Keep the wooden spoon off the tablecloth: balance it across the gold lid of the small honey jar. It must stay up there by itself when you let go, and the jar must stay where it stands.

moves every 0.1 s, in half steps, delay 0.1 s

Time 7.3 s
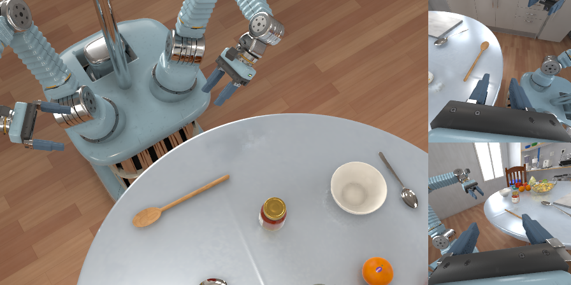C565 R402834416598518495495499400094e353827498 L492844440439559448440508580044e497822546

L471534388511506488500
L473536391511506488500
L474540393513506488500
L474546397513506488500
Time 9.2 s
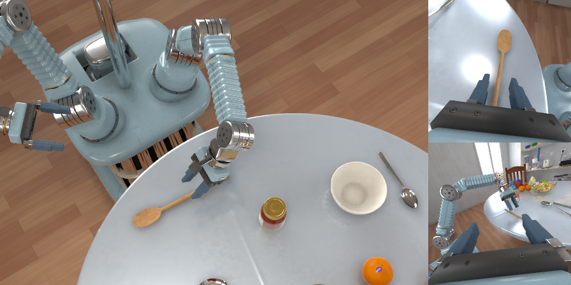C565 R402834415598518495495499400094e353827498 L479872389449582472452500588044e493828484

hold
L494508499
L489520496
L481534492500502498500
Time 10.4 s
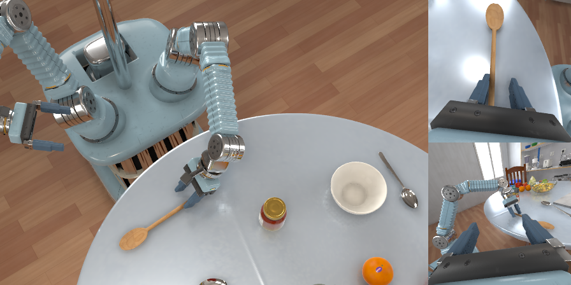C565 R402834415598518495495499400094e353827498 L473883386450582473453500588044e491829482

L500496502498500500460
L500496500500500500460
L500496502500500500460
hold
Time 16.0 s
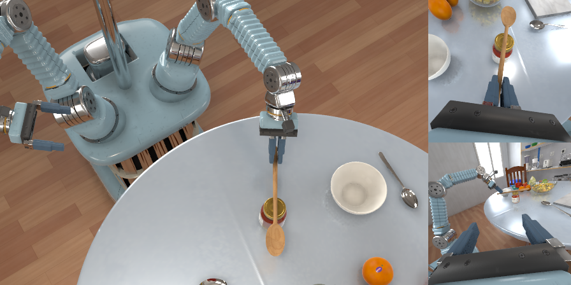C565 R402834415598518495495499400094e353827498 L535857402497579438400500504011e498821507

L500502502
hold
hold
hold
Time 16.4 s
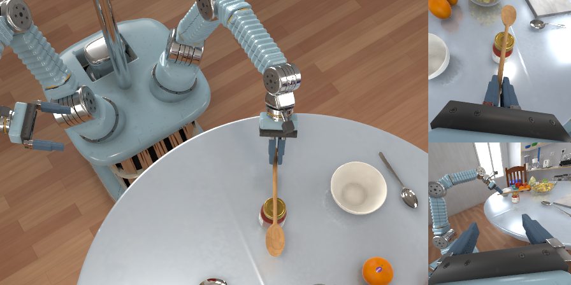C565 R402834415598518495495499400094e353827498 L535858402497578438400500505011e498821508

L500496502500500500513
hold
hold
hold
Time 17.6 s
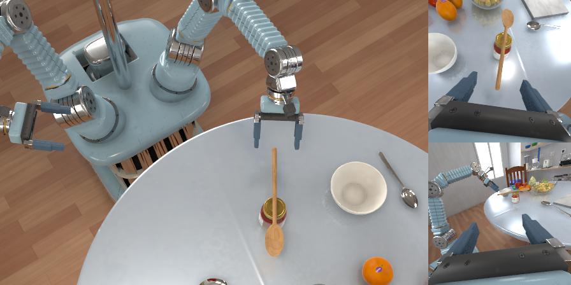C565 R402834415598518495495499400094e353827498 L536848412497578438400500504094e498820514

L503440586
L505450578
L503460568
L500470551
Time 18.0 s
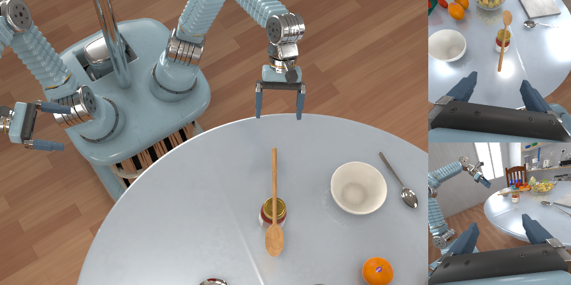C565 R402834415598518495495499400094e353827498 L537837427497578438400500504094e498820526

L499478535
L500488518
L500494508
hold
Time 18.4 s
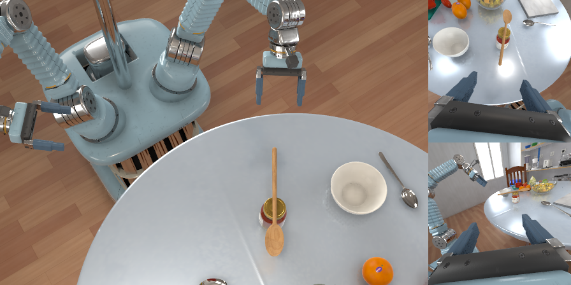C565 R402834416598518495495499400094e353827498 L537834433497578438400500505094e499820531

hold
hold
hold
hold
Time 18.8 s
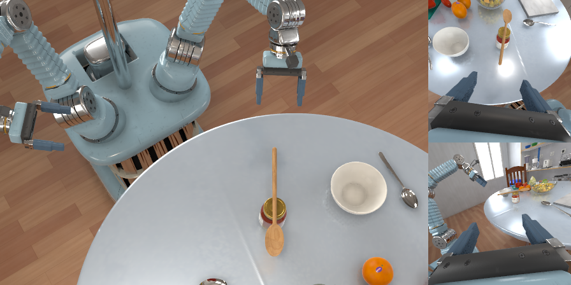C565 R402834415598518495495499400094e353827498 L537834434497579438400500505094e499820531

hold
hold
hold
hold
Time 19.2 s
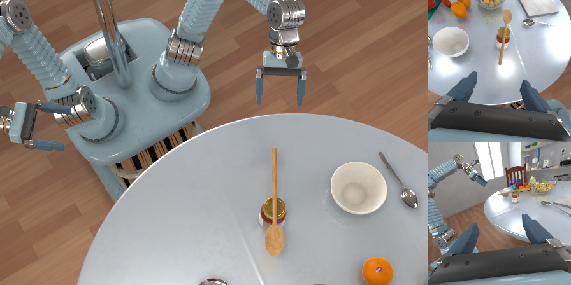C565 R402834415598518495495499400094e353827498 L537834434497579438400499505094e499820531

done
